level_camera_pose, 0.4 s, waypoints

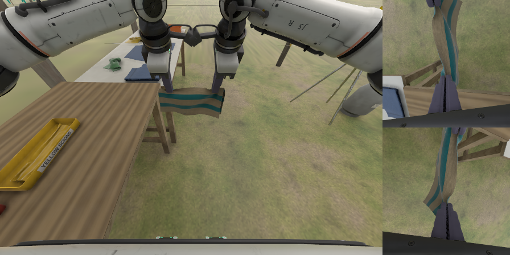R 89 260 422, 0 94 35, 0 -35 94, 2. L -82 260 423, 0 94 34, 0 34 -94, 2. Base. Head 0 49. Camera 471, 0 75 66, 100 0 0
R522565355500594535500465594002 L480565356500594534500534406002 B500500500 E500500

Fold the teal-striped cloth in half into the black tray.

R522565355500594534500466594000 L479565356500594534499534406003 B504500550 E501500
